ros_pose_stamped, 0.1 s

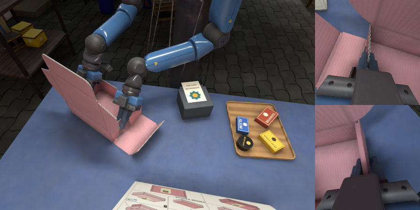R 489 -124 32, 53 2 -85, 4 -100 0, 26. L 494 102 33, 66 16 -73, 20 -98 -3, 6. Base. Camera 722 452 638, -50 -39 -77, -63 78 2
right_pose: {position: {x: 0.4889, y: -0.1241, z: 0.0322}, orientation: {x: -0.961, y: -0.017, z: -0.277, w: 0.007}}
right_gripper: {position: 0.0263}
left_pose: {position: {x: 0.4944, y: 0.1018, z: 0.0329}, orientation: {x: -0.927, y: -0.087, z: -0.362, w: 0.051}}
left_gripper: {position: 0.0064}
base: {forward: 0.0000, left: 0.0000, turn_left: 0.000}

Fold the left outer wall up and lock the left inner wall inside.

right_pose: {position: {x: 0.4899, y: -0.1229, z: 0.0215}, orientation: {x: -0.961, y: -0.017, z: -0.276, w: 0.007}}
left_pose: {position: {x: 0.4942, y: 0.1019, z: 0.0259}, orientation: {x: -0.921, y: -0.095, z: -0.375, w: 0.042}}
left_gripper: {position: 0.0214}
base: {forward: 0.0000, left: 0.0001, turn_left: 0.000}
